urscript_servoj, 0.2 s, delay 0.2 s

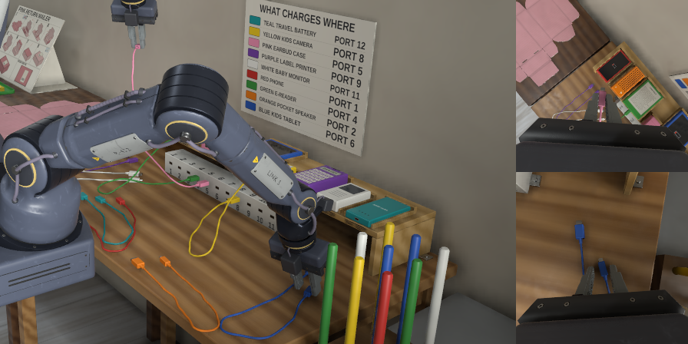R joints 69 45 40 99 -56 27 -15, 464 -451 21, 36 9 -93, 25 -97 0, 29. L joints -10 26 -16 70 -29 68 46, 581 350 342, 27 26 -93, 70 -71 0, 13. Torso joints 539. Base. Camera -403 -1260 696, 62 70 -35, 76 -65 5
servoj([1.1957, 0.7938, 0.6990, 1.7239, -0.9837, 0.4674, -0.2538]) # right
rq_move(189) # right
servoj([-0.1824, 0.4608, -0.2756, 1.2140, -0.5039, 1.1795, 0.8040]) # left
rq_move(226) # left
set_torso([0.539])
set_base([0.000, 0.000, 0.0000])

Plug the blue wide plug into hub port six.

servoj([1.2323, 0.6645, 0.8463, 1.7425, -0.8749, 0.6070, -0.2775]) # right
servoj([-0.1823, 0.4613, -0.2754, 1.2111, -0.5034, 1.1819, 0.8028]) # left
rq_move(255) # left
set_base([0.000, 0.000, -0.0001])
